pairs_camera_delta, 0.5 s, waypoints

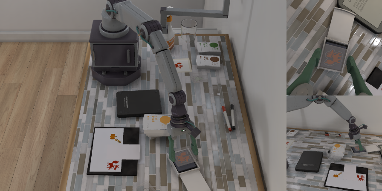R 144 207 1538, 13 92 38, -94 24 -25, 72. Camera 1229, -1 -75 -66

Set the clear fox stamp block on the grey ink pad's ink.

position x=+0 y=+11 z=+8 grip=-13
